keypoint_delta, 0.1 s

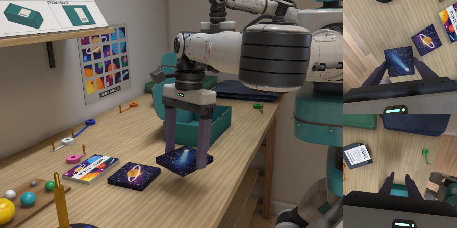R 179 213 1303, 0 100 0, 89 0 -46, 40. L 19 331 697, -8 99 -7, -67 -1 74, 95. Base. Camera 1216, -1 31 95, 100 4 0

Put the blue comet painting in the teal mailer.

L509493514522500517475500495 B500500500
